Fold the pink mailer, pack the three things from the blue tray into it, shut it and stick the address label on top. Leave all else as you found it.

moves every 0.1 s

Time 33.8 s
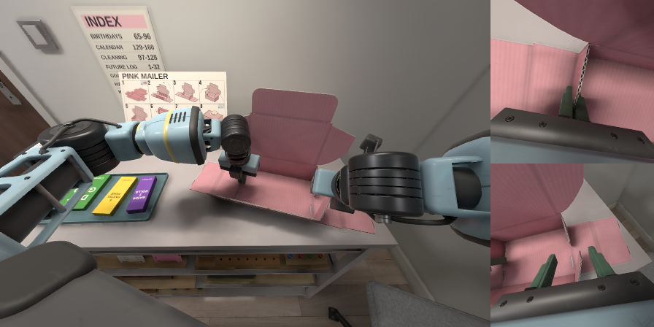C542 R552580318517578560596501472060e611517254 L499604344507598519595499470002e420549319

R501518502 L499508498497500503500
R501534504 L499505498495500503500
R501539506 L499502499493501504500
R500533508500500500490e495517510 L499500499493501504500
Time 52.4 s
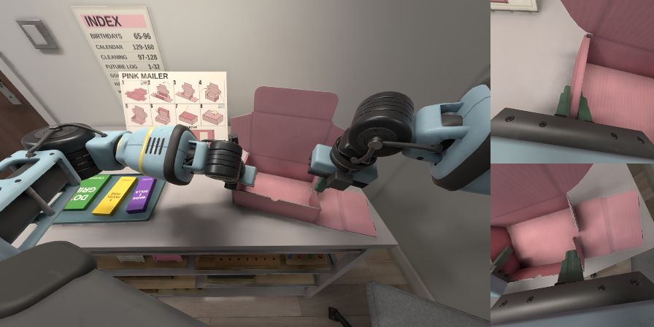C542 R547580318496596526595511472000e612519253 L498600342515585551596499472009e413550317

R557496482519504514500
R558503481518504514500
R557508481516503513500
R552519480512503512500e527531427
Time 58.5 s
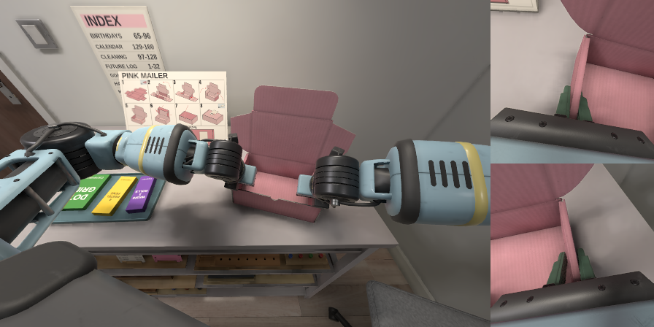C542 R552598328519585549596494472021e603526263 L498600342515584551596500473009e413549317

R503504500500501503490
R501504501500501503493
R500504501500501502494
R500504501500501501495
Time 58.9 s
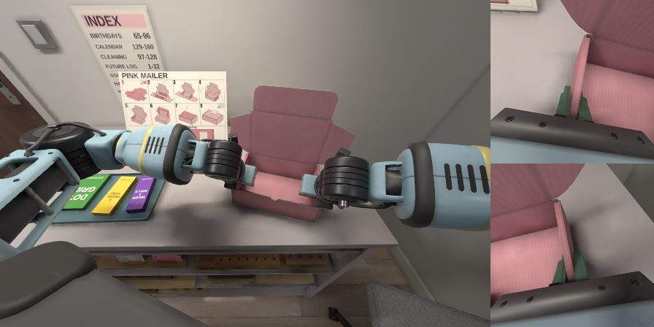C542 R552598328514585551596500472009e606527261 L498600342515584551596500473009e413549317

R500504501500501502500
R500504501501501504500
R500504501501501505500
R500504501501501506500
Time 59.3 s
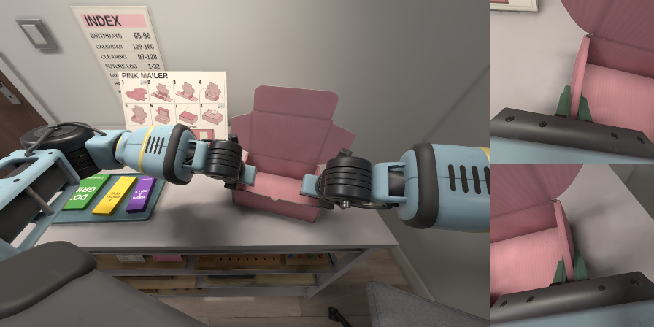C542 R553598327513585551596502472009e607528260 L498600342515584551596500473009e413549317

R500504501500501503500
R500505501499500499500
R500509501499500498500
R500513501
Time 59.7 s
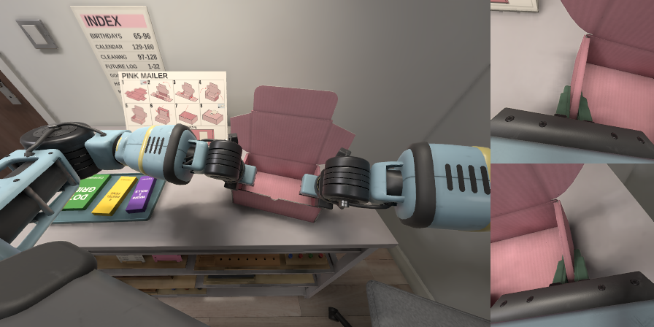C542 R552598328514585551596501472009e607528261 L498600342515584551596500473009e413549317

R501514501
hold
hold
R500516501499501500508
R500518501
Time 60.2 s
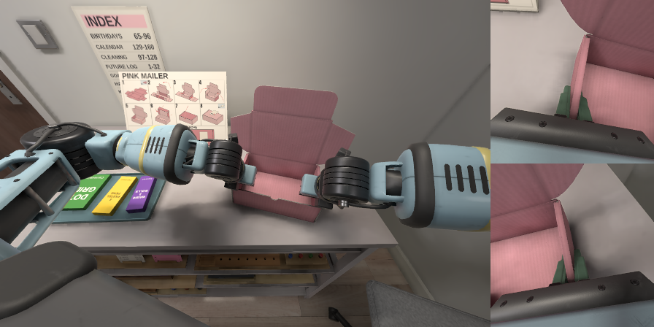C542 R552599328514585551596501472010e607528261 L498600342515584551596500473009e413549317

R500519501
R501519501
hold
R501519501499501500508
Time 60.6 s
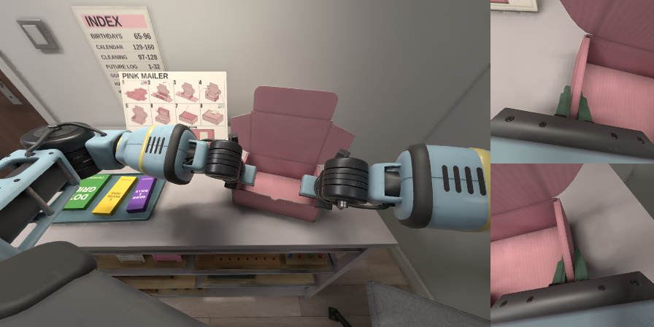C542 R552600328514585550596501472010e607528261 L498600342515584551596500473009e413549317

hold
hold
R500508502501501499490 L500505500
R497501502 L499501499
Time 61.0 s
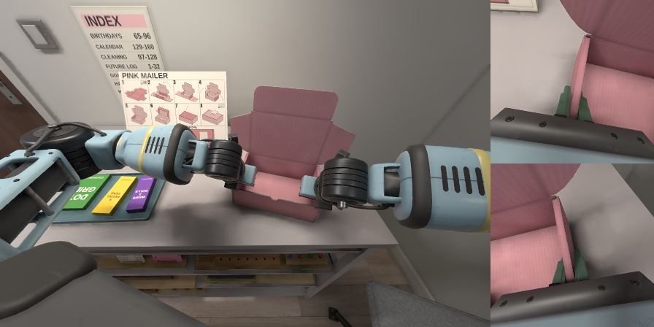C542 R552600327514586550596500472009e606528261 L498600342515584551596500473009e413549317

R489499504501500500500 L491500500
R480499505501499500500 L481500500499499501500
R473499506 L474500499499498501500e477496492
R469499506501498500500 L470500498499498501500e474494490
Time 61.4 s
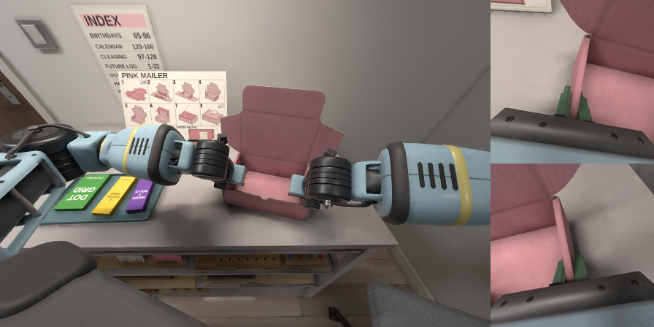C542 R544600329513586550597501475009e602529264 L489600342514584552597500475009e406549314

R466499507501498499500 L466500498498498501500e471495487
R463500507501498500500 L463501498498498501500e468497484
R461499508501498500500 L462500499499497501500
R461499508502498499500 L461501499499497501500
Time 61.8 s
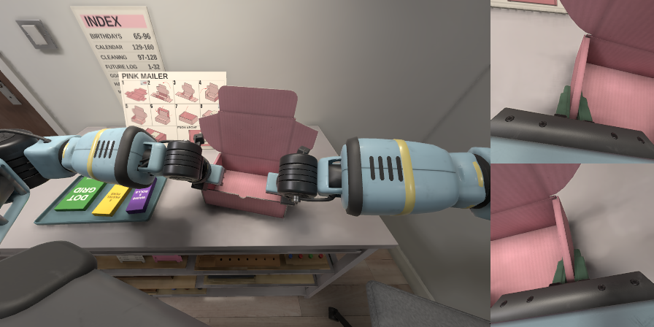C542 R529600331511586550598500479009e591530271 L473600342511585552598500479009e393548308

R461499507501498500500 L461501499499498501500
R461499507501498500500 L462501498498498501500
R464499507501498500500 L465501498498498501500
R467499506 L468501498498498501500
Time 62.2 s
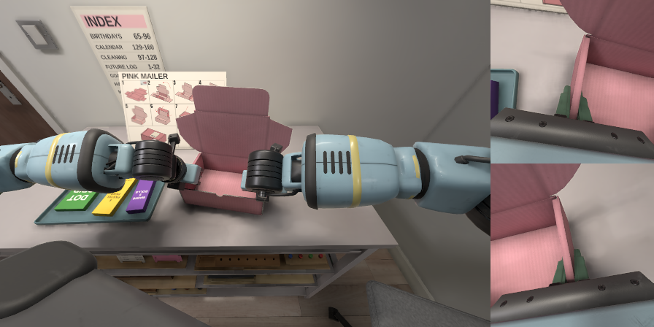C542 R513600334509586550599500483009e578531276 L457600343509585553599500483009e379547297

R472499506502499500500 L473501498499498501500
R477500505502499500500 L478501498
R487499503 L488501498
R495499502501501500521 L497501498498500501521
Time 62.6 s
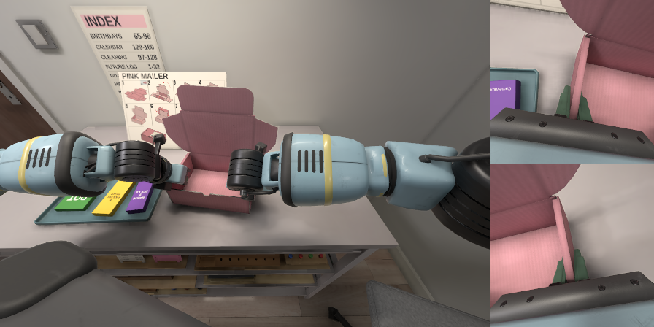C542 R505600335508586551599500485009e570533278 L450600343508584553599500485010e372546290

hold
hold
hold
R501499499 L500498500
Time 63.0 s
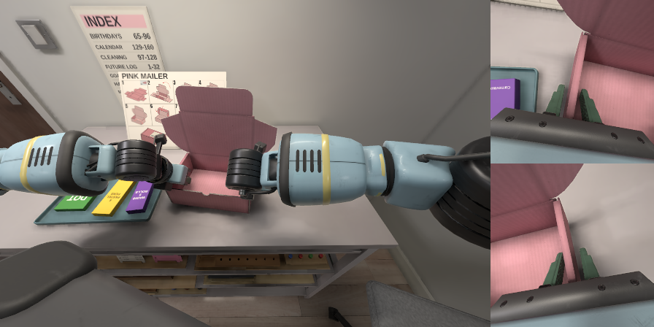C542 R505600335508585551599500484030e569533278 L450600342508585552599500485030e373546290

R501490497 L502492497
R502480495 L503484494
R501472492 L501476491
R501468489499500500503 L499470491499500500540e497489497
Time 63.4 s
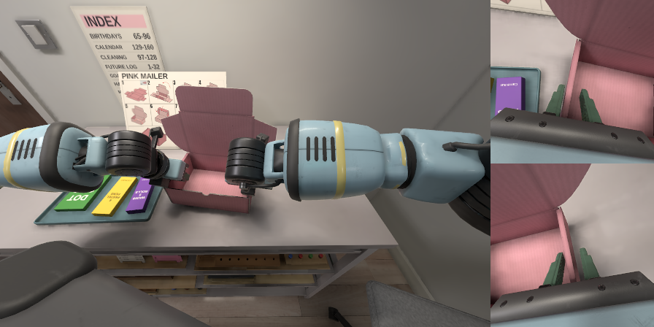C542 R506591332508585552599500484030e571528277 L450593339508585552599500484031e372545290

R511462484495500501500 L498466494493500501540e501484502
R526460478492501502500e529473486 L498465497486500503540
R543470477494503502500 L501474502481501504540
R555482479497504502500 L504485508480503504529
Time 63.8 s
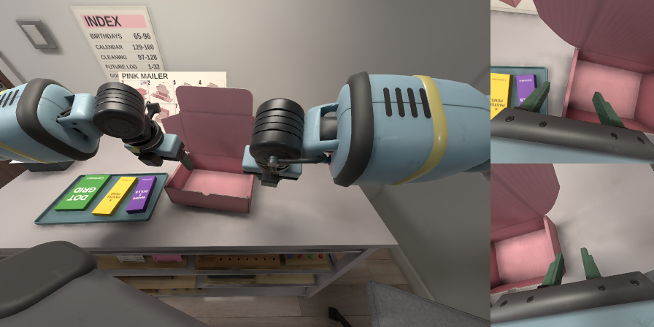C542 R519576324507589545598501481033e583518271 L450580339505594532599501483088e375538293

R561490480499504502500 L506493513480503504500
R562490480500504502500 L507494514481502503500
R562490480500505501500 L505496508488501502500
R561490480500505501500 L501499503496501501500
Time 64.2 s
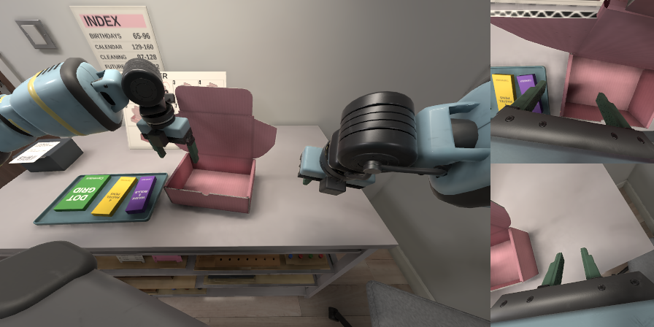C542 R542572316507589545597504476033e606517257 L452578343503599511598500480096e384536301

R560490480500504501500e545501455
R561490480500504501500e542503451
R562490480500505501500e537505449
R561490480500505502500e533508447
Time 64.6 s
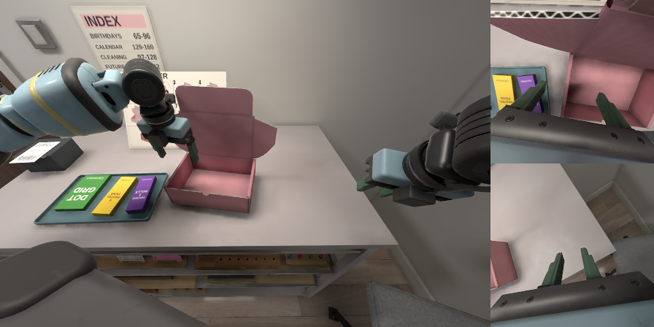C542 R571567307509589545595506469033e625519236 L452578343503599511598500479096e384536302

R560490481500504502500e528511447
R560490480500504501500e523513448
R561490480500504501500e517512450
R557490482500504501500
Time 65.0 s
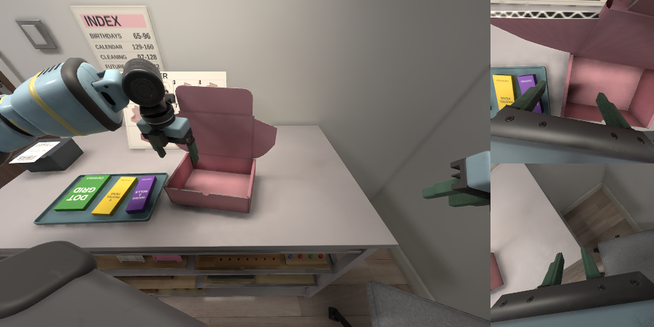C542 R597563298509589545593509464033e635524213 L452578343503599511598500479096e384536302

R535495488
R512498496
R500500501
L500500500
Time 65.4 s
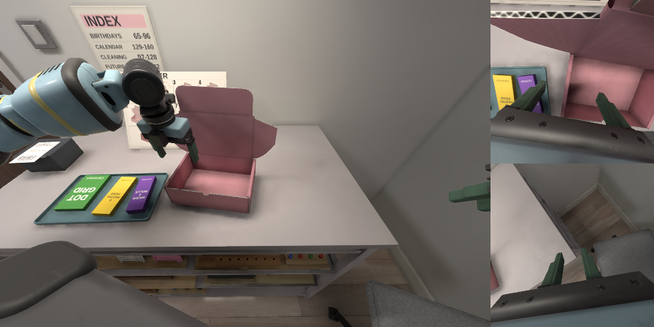C542 R603562296510589545592509463033e637526206 L452578343503599511598500479096e384536301

hold
hold
hold
L499500500
R500500499
